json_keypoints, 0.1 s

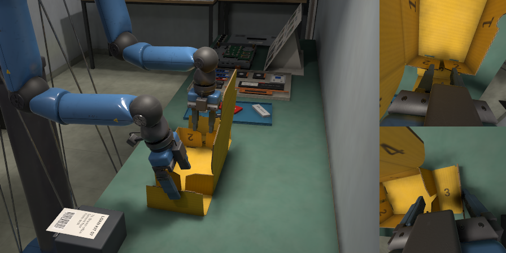R 457 -197 75, 26 20 -94, -1 -98 -21, 94. L 456 84 82, -3 0 -100, -100 0 3, 41. Base. Camera 697 -961 657, -23 85 -47, 97 25 -2
{"right": {"points": [425.5, -221.1, 188.7, 457.3, -141.6, 87.2, 456.7, -253.1, 63.6]}, "left": {"points": [459.4, 84.1, 201.6, 425.3, 83.8, 82.5, 486.7, 83.5, 80.8]}, "base": [0.0, 0.0, 0.000]}

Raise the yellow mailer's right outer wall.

{"right": {"points": [427.2, -221.6, 158.2, 459.0, -141.8, 57.0, 458.3, -253.1, 33.0]}, "left": {"points": [460.1, 84.6, 191.8, 426.1, 84.7, 72.9, 485.7, 84.5, 70.8]}, "base": [-0.1, -0.1, 0.000]}
